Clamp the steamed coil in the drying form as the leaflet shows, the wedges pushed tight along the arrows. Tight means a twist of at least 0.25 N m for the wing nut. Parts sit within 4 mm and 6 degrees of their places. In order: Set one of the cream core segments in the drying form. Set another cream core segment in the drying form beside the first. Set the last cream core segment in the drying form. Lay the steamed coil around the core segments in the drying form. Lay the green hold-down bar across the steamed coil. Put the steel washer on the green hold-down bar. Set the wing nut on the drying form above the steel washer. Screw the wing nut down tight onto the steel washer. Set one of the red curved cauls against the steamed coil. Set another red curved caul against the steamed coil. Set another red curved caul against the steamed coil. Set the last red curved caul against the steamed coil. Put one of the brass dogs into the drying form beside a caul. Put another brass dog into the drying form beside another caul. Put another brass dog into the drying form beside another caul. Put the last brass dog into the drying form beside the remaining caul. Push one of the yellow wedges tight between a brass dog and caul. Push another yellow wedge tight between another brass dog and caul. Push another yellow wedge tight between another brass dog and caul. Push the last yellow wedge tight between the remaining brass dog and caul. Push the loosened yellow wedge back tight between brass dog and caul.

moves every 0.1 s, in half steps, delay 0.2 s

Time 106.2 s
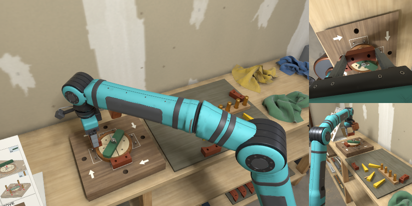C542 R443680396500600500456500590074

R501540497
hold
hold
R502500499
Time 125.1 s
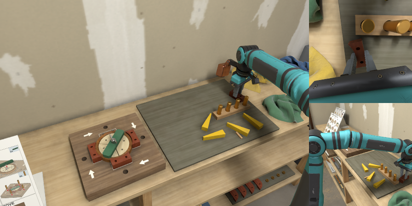C542 R607705489500600500421500439023

R501418497
R496400497500502500500
R490400494500504500500
R470420486500510500500
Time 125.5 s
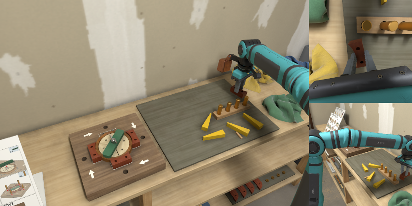C542 R607696489500600500421500439023

R448444477500516500500
R414470464500528500500
R388486452500536500500
R361494439500546500500
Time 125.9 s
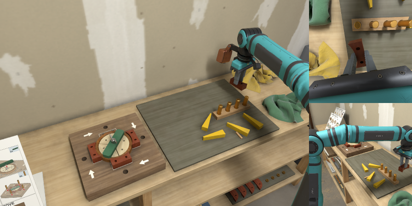C542 R602683487500600500417500444023

R346498433501550502500
R336498431501554502500
R334498431499554503500
R334498431499554503500
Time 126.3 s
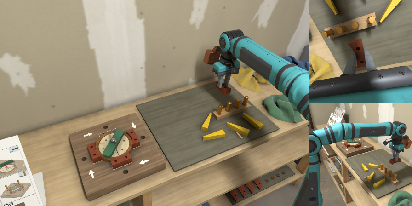C542 R582683479501600500407501463023

R333498429499554503500
R333498429501556502500
R331498430501556502500
R334498431499556503500
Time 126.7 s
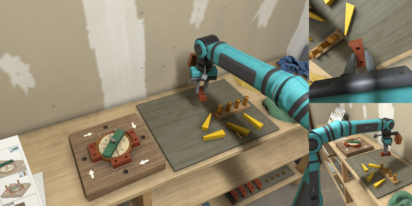C542 R551683466500600500400500498023

R334498431499554503500
R334498431498554501500
R334498431498554501500
R334498431498554501500
